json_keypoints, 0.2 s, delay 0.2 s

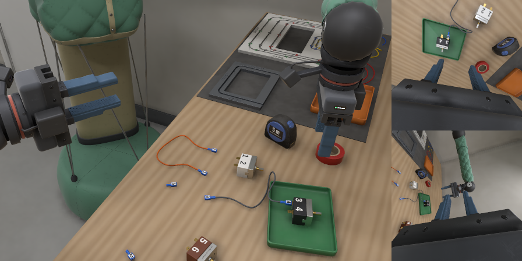R 908 -58 303, -18 98 -1, 1 1 100, 30. L 969 305 160, 1 -1 -100, -88 48 -1, 60. Camera 1431 -105 643, -73 26 -63, 33 94 0
{"right": {"points": [929.1, -175.8, 304.2, 907.6, -57.9, 278.4, 908.3, -57.4, 328.2]}, "left": {"points": [968.2, 306.2, 280.5, 934.0, 324.2, 160.0, 1004.6, 285.9, 161.0]}}

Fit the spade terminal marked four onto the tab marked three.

{"done": true}
